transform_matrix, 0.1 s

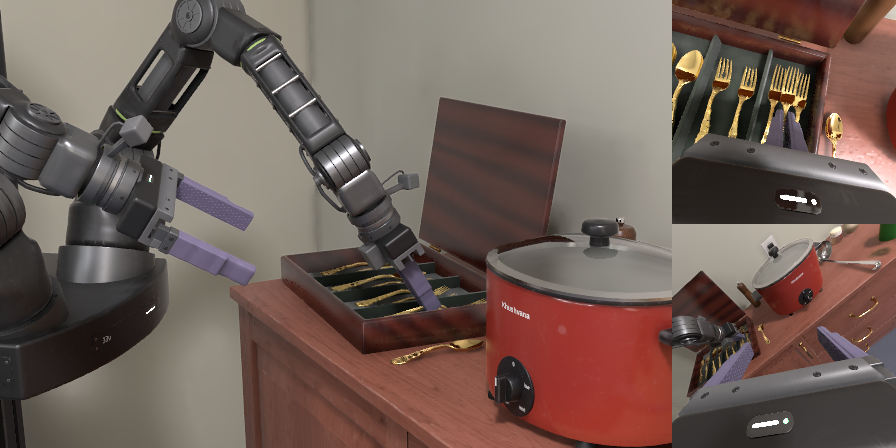R 461 -254 226, 73 45 -52, 34 -89 -30, 110. L 608 134 45, 42 30 -86, 58 -82 0, 6. Camera 877 -1301 498, -27 94 -22, 96 27 -3
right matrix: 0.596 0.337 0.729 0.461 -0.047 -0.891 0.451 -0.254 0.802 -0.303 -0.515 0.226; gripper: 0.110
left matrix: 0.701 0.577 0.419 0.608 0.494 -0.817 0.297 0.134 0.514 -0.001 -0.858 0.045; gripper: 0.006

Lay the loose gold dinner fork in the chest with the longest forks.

right matrix: 0.595 0.337 0.729 0.461 -0.047 -0.892 0.450 -0.254 0.802 -0.302 -0.515 0.226
left matrix: 0.701 0.577 0.419 0.609 0.494 -0.817 0.298 0.133 0.514 -0.002 -0.858 0.040; gripper: 0.021
